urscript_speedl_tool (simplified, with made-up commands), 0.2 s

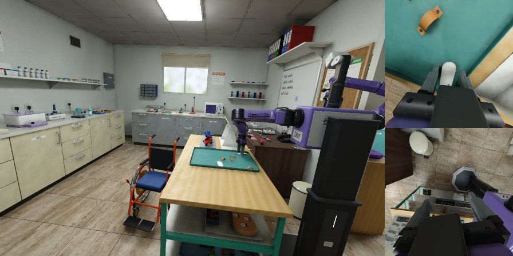R 1082 63 1254, 0 100 0, 23 0 -97, 94. L 453 489 1347, 0 100 0, -23 0 97, 49. Base. Camera 523, 1 22 98, 100 -5 0

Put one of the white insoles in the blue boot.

right: speedl(in_tool([0.000, 0.000, 0.000, 0.00, 0.00, 0.00]), a=5)
right: rq_move(0)
left: speedl(in_tool([0.003, -0.001, 0.033, 0.00, 0.00, 0.00]), a=5)
left: rq_move(122)
set_base([0.000, 0.000, 0.00])
